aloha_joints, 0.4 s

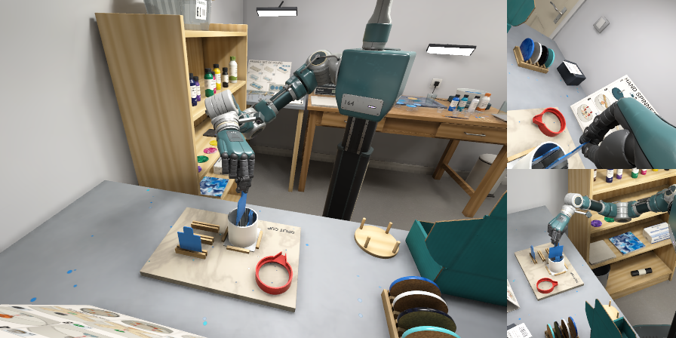R joints 43 31 -25 92 72 -69 -38, 631 -86 1041, 28 22 -94, 42 85 32, 0, tips 15 42 124, 23 51 125, 7 49 124, -10 43 56, -22 42 51. Torso joints 754. Base. Camera 989 209 1363, -70 -51 -50, -60 80 3
[0.756, 0.534, -0.431, 1.598, 1.256, -1.198, -0.661, 0.00, 0.015, 0.042, 0.124, 0.023, 0.051, 0.125, 0.007, 0.049, 0.124, -0.010, 0.043, 0.056, -0.022, 0.042, 0.051, 0.754, 0.000, 0.000, 0.000]

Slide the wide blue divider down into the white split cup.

[0.792, 0.525, -0.448, 1.572, 1.250, -1.234, -0.628, 0.00, 0.019, 0.057, 0.118, 0.021, 0.040, 0.121, 0.006, 0.044, 0.121, -0.010, 0.042, 0.056, -0.022, 0.042, 0.051, 0.754, 0.000, 0.000, 0.000]
